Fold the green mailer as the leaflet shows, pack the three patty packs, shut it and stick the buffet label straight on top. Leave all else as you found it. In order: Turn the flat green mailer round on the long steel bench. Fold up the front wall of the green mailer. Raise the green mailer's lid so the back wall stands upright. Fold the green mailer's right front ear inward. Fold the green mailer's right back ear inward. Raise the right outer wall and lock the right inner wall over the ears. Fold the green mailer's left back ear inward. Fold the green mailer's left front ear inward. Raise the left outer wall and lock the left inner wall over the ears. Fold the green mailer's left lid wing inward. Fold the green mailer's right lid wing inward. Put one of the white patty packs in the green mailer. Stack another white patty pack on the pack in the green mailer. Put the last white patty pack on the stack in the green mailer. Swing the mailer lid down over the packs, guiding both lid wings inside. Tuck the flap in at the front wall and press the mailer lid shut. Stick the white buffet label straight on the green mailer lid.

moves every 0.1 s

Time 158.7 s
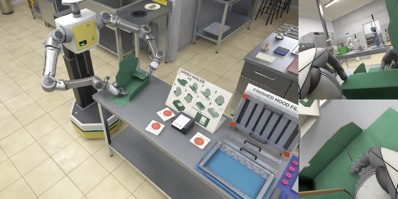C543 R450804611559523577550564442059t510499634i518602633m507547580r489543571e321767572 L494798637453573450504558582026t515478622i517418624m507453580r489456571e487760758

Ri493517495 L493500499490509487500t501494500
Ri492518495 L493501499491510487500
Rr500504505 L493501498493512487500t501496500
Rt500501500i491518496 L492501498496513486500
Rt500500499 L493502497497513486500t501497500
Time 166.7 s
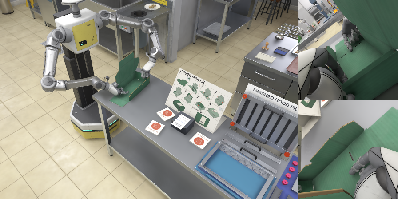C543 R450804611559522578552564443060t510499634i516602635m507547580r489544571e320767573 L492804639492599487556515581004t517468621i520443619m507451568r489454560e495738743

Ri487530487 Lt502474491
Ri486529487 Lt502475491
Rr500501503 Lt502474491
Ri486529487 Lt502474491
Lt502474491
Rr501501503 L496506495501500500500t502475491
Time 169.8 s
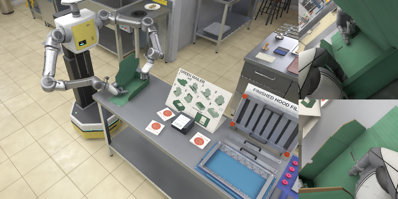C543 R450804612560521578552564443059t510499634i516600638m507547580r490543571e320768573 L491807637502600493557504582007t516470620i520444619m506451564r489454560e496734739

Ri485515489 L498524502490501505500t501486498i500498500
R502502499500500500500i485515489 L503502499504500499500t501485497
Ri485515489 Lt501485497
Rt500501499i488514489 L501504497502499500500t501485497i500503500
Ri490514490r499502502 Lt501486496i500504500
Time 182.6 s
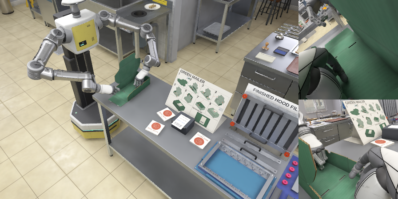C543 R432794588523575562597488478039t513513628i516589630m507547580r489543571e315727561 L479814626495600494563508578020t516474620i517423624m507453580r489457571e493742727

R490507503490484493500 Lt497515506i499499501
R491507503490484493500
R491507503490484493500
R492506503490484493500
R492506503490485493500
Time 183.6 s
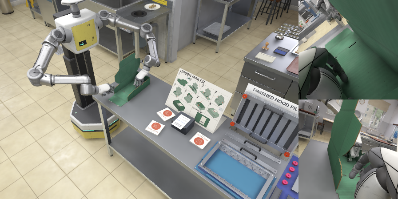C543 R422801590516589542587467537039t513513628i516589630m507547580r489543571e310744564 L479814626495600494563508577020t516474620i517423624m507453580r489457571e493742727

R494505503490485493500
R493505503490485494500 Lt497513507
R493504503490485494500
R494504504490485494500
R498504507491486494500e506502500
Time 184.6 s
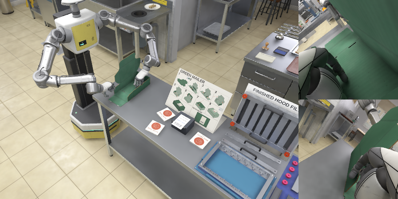C543 R425806596519595526557467575039t513513628i516589630m507547580r489543571e318750565 L479814626495600494563508577020t516474620i517422624m507453580r489457571e493742727

R532501487500496500500 Lt497513506i500502500
R534501490500496500500
R536500499499495501500
R536500507499495500500
R533500516499495500500 Li500502500
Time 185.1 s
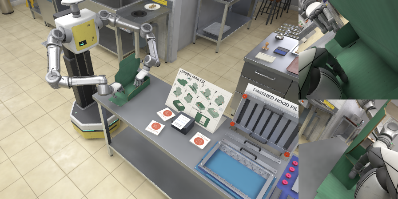C543 R442806595517595528550467580039t513513628i516588630m507547580r489543571e337753568 L479814626495600494563508577020t516474620i517422624m507453580r489457571e493742727

R527501523500495500500e532501507
R519500528500495500500 Lt497512507
R511501529500496500500 Li500503500
R501498510499502501500i500501499
R491495481498510501500
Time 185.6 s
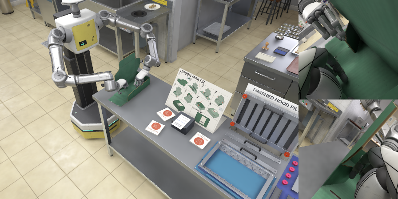C543 R448805604515595527548469582039t513513628i516588629m507547580r489543571e347753570 L479814626495600494563508577019t516473620i517423624m507453580r489457571e493742727

R487491461497515502500
R489489456495514504500i500501500
R498486457492510506500i500500501e497474491
R506484458489505508500
R512486458490502509500 Li500501499
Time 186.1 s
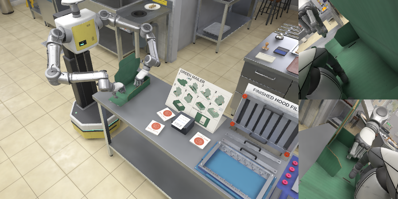C543 R446798581511599512564484575039t513513628i516589630m507547580r489543571e341743565 L479814626495600494563508577018t516473620i517424624m507453580r489457571e493742727

R514492457492500507500 Lt497513506
R517501458495501504500 L500519503
R519509462499502501500 Lt497514507i500499501
R521513476500504500500 Lt497515507i500498501
R523514492500505499500
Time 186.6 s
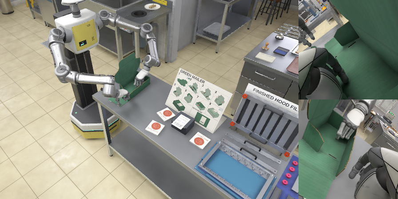C543 R454801564506599508568490573039t513513628i516589630m507547580r489543571e356741569 L479814626495600495563507577018t516473620i517425623m507453580r489457571e493741727

R521511508499504499500e516503507
R516509519 Li499498501
R502506523 Li499497501
R486503523
R478501524
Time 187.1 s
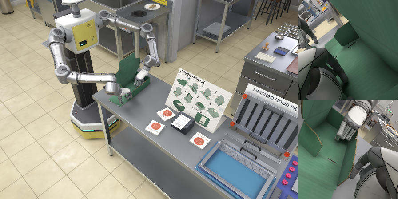C543 R455804573507600507570490571039t513513628i516589630m507547580r489543571e355742569 L479814626495600494563508577018t516473620i517424623m507453580r489457571e493742727

R479500527
R488500532501500500500e483498494 Li499497501
R498501536
R509501536
R518501533i501500500 L500519503
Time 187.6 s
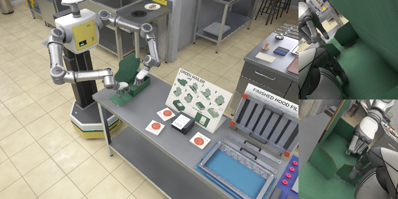C543 R453804590507599507570490571039t513513628i516588630m507547580r489543571e348742566 L479814626495600494563507577019t516473620i517423623m507453580r489457571e493742727

R526500525
R529501518i501501499
R514498504501499499500
R491494490502497498500i500502500
R474490480503496497500
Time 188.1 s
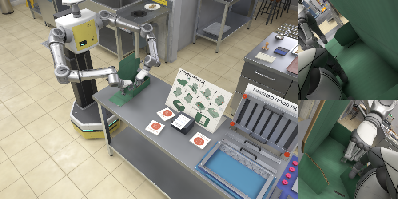C543 R458802593509599509568487573039t513513628i517589629m507547580r489543571e354743569 L479814626495600494563508577019t516473620i517423623m507453580r489457571e493742727

R470489479504495497500i499501500e473497491 Lt497516506
R479493485503496498500i499500500e481497494
R491497493 Lt497515507
hold
Li499497502
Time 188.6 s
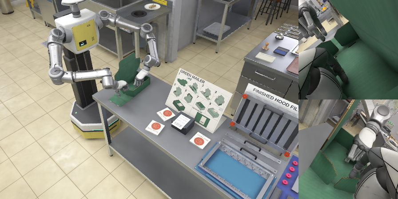C543 R450799589511599513564483575039t513513628i516589629m507547580r489543571e346742566 L479814626495600494563508577019t516473620i517423623m507453580r489457571e493742727

hold
Li499498502
R500501498500501500500t500502498i500497498
R494504490500504500500t501505495i500494495
R487506482500508501500
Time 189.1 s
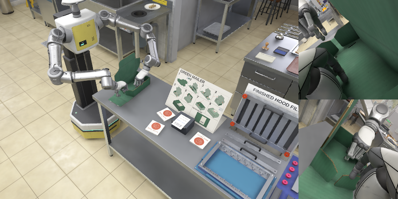C543 R449800586511599512567484572033t514516625i516584626m507547580r489543571e344743566 L479814626495600494563508577019t516473620i517423624m507453580r489457571e493742727

R483508478500510501500i500496497
R484508478499510501500t500502498 Li500498501
R485511480499509501500t500501503i501497500
R488515482499508501500t500499501i500500499
R493521489500505501500t500501500i500501500e494505501
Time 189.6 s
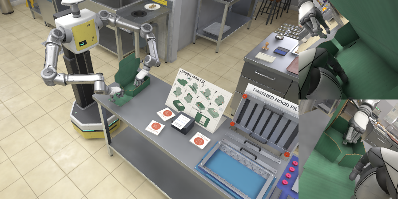C543 R441805576511599509578485561030t514518624i517581624m507547580r489543571e333743564 L479814626495600494563508577019t516474620i517423624m507453580r489457571e493742727

R498525495500503501500t501501497
R501523499
R501518500
R503510502i500500499 Li499498500
R504504504
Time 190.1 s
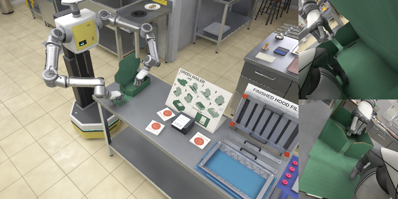C543 R441814575511599509579486560030t515519621i516582623m507547580r489543571e334747565 L479814626495600494563508577019t516474620i517423624m507453580r489457571e493742727

R505502506t500500501
R505501506
R505498505
R504495505500500500500t501504501
R504492504499500501500t501506501
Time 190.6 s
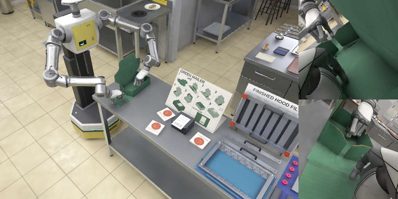C543 R442813577510599509579486560035t514514623i516582623m507547580r489543571e335747565 L479814626495600495563507577020t516474620i517422623m507453580r489457571e493742727

R505490505498500503500 Lt497514507
R507488507495500507500t502509499 Li500499501
R509487510493500510500t502510499 Li500500501
R511486512492500511500t502512498
R513487514492500511500t502514498
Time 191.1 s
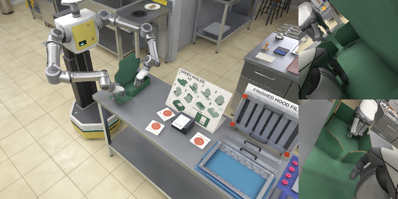C543 R444806579496600498580505560036t513512623i516582623m507547580r489543571e341739564 L479814626495600495563507577020t516474620i517423624m507453580r489457571e493742727

R514488516494500508500t503515498e525483502 Lt498513506
R514489517497500505500t503517498
R514491517t503519497
R514493516502501499500t504520497
R509495509504504497500t503519497 Lt498512506
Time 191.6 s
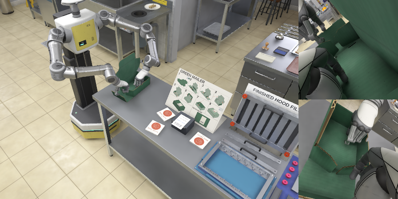C543 R449800586491599494580511559028t515521621i516582623m507547580r489543571e350733565 L479814626495600494563508577020t516474620i517423624m507453580r489457571e493742727

R504496500506507496500t503516498
R498496489509512497500t502509499 Lt498512507
R494496484511515497500t501503500
R492496482511516497500t500499501 Li500501500
R493498485509514497500t499496501
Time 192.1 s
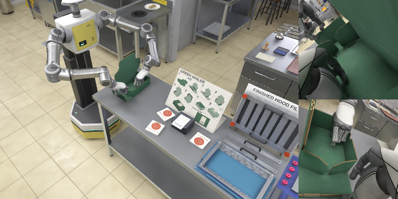C543 R447797580497599512592498540018t517530620i516582623m507547580r489543571e342735563 L479814626495600494563508577020t516473620i517422624m507453580r489457571e493742727

R497498490505509498500t499494501
Rt499493501 Li500502500
Rt499492501
Rt499494501
R502501500501502500500
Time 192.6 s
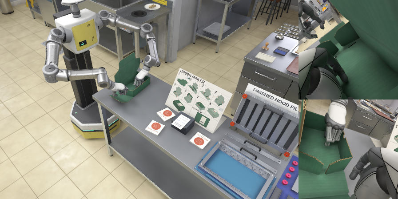C543 R446797579499599514594496535027t515521622i516582623m507547580r489543571e338736563 L479814626495600494563508577019t516473620i517423624m507453580r489457571e493742727

R508502499504508499500 Li500502500
R514504498506515499500t500499500
R517504497507518499500
R517504497508519498500 Li500502500
R517504497508519497500e502508502
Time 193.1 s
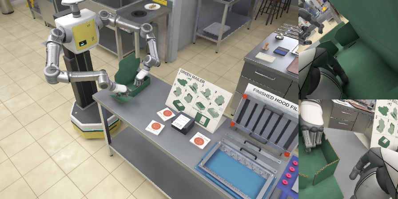C543 R453798578506596526599492507029t515519622i516582623m507547580r489543571e339739564 L479814626495600494563508577019t516473620i517423624m507453580r489457571e493742727

R516505498507519497500
R516505498507519498500 Li500502500
R515506498507519498500
R515505497507518498500
R514507499507517498500
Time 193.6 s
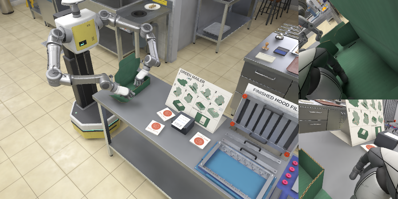C543 R462800577519592534596490473029t515519622i516582623m507547580r489543571e340746566 L479814626495600494563508577019t516473620i517423624m507453580r489457571e493742727

R512513501505513498500
R511520504504509498500
R509525506502505499500
R507527507 L500518503t497515507i500499500
R504524505 L500514503t496518506i499496500
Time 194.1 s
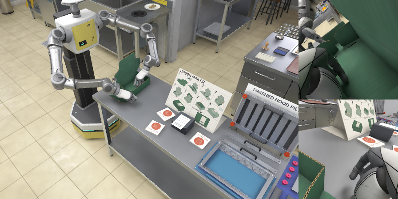C543 R466810580525590536592490462029t515519622i516582623m507547580r489543571e342758571 L479814626495600494563508577019t516473620i517423624m507453580r489457571e493742727

R502518502 L500509502t496519506
R501510501 L500504501t496520506i499496500
R500507500 L501498500
Rt500499502 L500484494499501502500t497519503i500499500
L497471488499502503500
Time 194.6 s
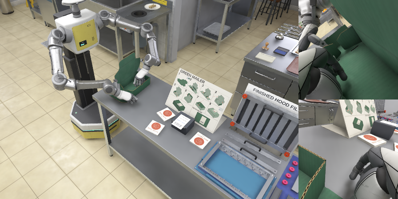C543 R467813580524590536592491462029t515520620i516582623m507547580r489543571e343760572 L479809624493600494564509577040t512492626i516419624m507453580r489457571e493740726

Rt500499503 L490460484499504504500t501498498
L485458485500506505500t502488497
Rt499499503 L483459485501507506500t502487497
Rt499498503 L485464486502507506500
Rt499497504 L491478492
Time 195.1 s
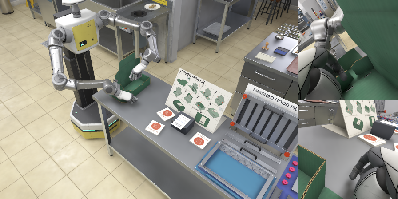C543 R467813580524590536592490462028t515521621i516582623m507547580r489543571e343760572 L472791617485599496570513570029t514481623i517419624m507453580r489457571e493732718

Lt500499499
Rt499496504 L500500501
hold
Rt499495503
hold
Rt499495503 L499500500
Rt499494503 L498500500
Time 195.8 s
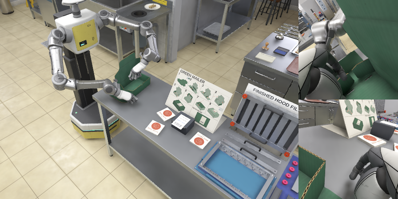C543 R467813580524590536592490462028t515521622i516582623m507547580r489543571e343760571 L471789616484599497570514570028t515480622i517419624m507453580r489457571e493731717

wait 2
Rt499493502
Lt500500501i500499502m500500501
Lt498506507i501491508m499498514r500501506
Rt499493503 Lt496517512i503480512m498484539r499500527
Lt495524510i505474508m499451550r498472554
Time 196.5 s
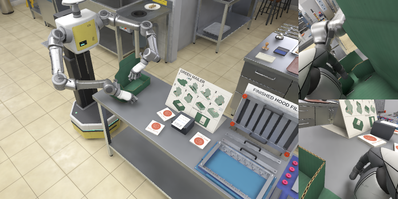C543 R467813580524590536592490462029t515520622i516582623m507547580r489543571e343760571 L471789616484599497570514570042t513487630i517407633m506451598r489459581e493731717

Lt496523504i506481503m501439538r498441553
Rt499493503 Li506491499m502452515r500432529
Lm501479501
Rt498492503 Lm500493499
Lt500501500m500497500
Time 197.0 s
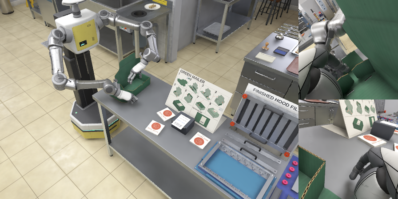C543 R467813580524590536592490462029t515520622i516582623m507547580r489543571e343760571 L471789616484599497570514570103t509509633i525392636m506389635r488388632e493731717

R498509501 L491503494500502502500
R498510501 L478509483499503504500
R498512501 L471515477501503503500
R498513501 L473517477503502499500
Rt498491503 L482519483504501497500
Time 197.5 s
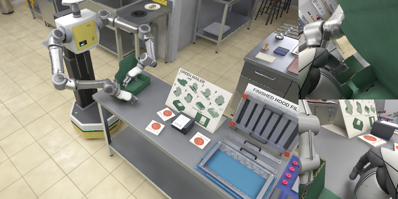C543 R467813580524590536592490462029t515520622i516582623m507547580r489543571e343760572 L461794609481598499573514567104t509510633i525393636m507387635r488387631e488735707

R498513501 L490522490503500496500
L496526496503500496500
L499527498503500496500
Rt498491504 L503522503502500497500
L508513510502500497500i500495498
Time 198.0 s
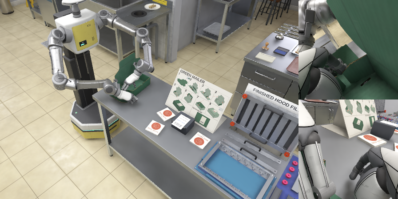C543 R467813580524590536592491462029t515520621i516582623m507547580r489543571e343760572 L459806606487599505574506567104t509510633i525393636m507387635r488387631e485739701

L513505516i500494498
L514503517501500499500i500493498
L514504517501500499500
L514505516i500495498
L511508512501500499500
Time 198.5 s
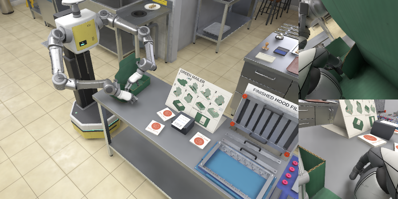C543 R467813580524590536592491462029t515520621i516582623m507547580r489543571e343760572 L466808614490599507574503568104t509510633i525386634m507387635r488387631e488738707

L505511506
L502515502i501498499
Rt498490504 L501518501r500502501
L501518502
Lr499505502
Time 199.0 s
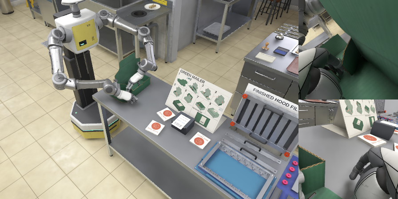C543 R467813580524590536592490462028t515521622i516582623m507547580r489543571e343760572 L467811616490599504574504567104t509511633i525389635m507387635r490383630e488741709

Li500495498r498506502
Rt498489504 L501515502
Rt498488504 Lr498506502
R499512501 Li501495498
R499507501 Li501494498m499500501r498505502
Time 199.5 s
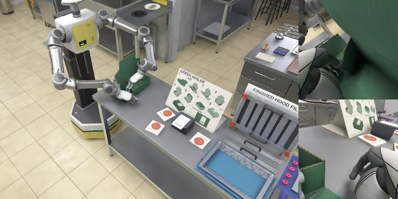C543 R467813580524590536592490462028t515521622i516582623m507547580r489543571e344760572 L467811616491599504574504567104t509511633i525389635m507387635r489386631e488741709

R499500501
R499495501 Lt500498501
R497489499t498489502
R490480491503499497500e488483490 Li500501500r498504502
R483473483506499495500t501505498
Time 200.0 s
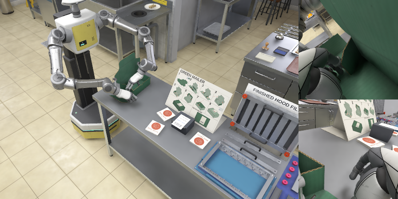C543 R465808579525589537592490462040t513509625i516582623m507547580r489543571e341757570 L467811616491599504574504567104t509510633i525384633m507387635r489387631e488740709

R477475477509499494500t502509497 L501515502i500502501
R475481476510499494500t502509497
R473492474511500493500 Li500502501m498500501
R472504474511501493500 Li500503501
R475517478511502492500 Lt500497501i500503501
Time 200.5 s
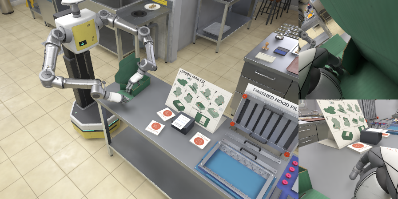C543 R454800568534579550591486461030t514518622i516582623m507547580r489543571e326748565 L467811616491599504574504567104t509511633i525386634m507388635r488387632e488740709

R481525484511502492500 Lr499504501
R490529494511502493500
R500527503510501494500
R509518512507500497500 Lm498499500r499502501
R514507517
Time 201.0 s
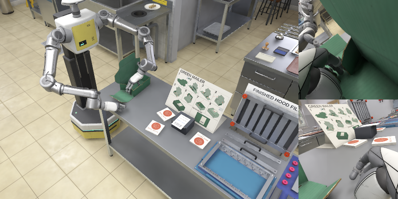C543 R449812565545563563588483455030t514519622i516582623m507547580r489543571e324764571 L467811616490599504574504567104t509511633i525388635m507388635r489388632e488741709

R515500518 Lt500497501r499502500
R515500518e509494498
R514498516e510492497
R512496514e508492497 Lt500497501
R510494512499500500500e507490496 Li499501500m497499501
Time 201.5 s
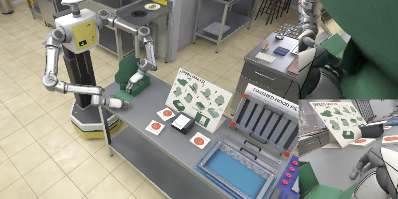C543 R455811574545563563588483455030t514519622i516582623m507547580r489543571e328761570 L467811616491599504574504567104t509511633i525388635m507387635r489387631e488740709

R508494510e506488495
R508491509498501501500e506485494 Lt500496501r499502501
R508489509497501502500t500501500e506485494 Li500499500
R509486511495501503500e504493497
R509484512493501504500 Li501500500r498502502
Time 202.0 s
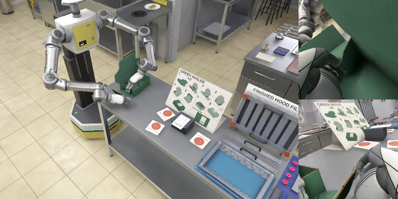C543 R458806578543568560588483455031t514518621i516582623m507547580r489543571e330754567 L467811616491599504574504567104t509511633i524387635m507387635r489387631e488740709

R511484515491502504500t500502501
R513484517490503505500
R515486518490503505500t500502502
R517487519491503505500 Lt501495502r499504501
R517491519493502503500
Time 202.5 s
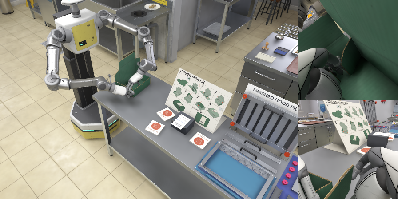C543 R463798584539579547588483456030t515519621i516582623m507547580r489543571e334759569 L467811616491599504574504567104t509511633i525388635m506388635r488385632e488741709

R516494518495502502500t500502502 Lr499504501
R514497517497501501500 Lt501495501i500501500
R512498516498501501500 Li500502500m498497501
R503501503499501500500 Lt501493502i500503501r500503501
R492505488502501499500t500500501 Li500503501
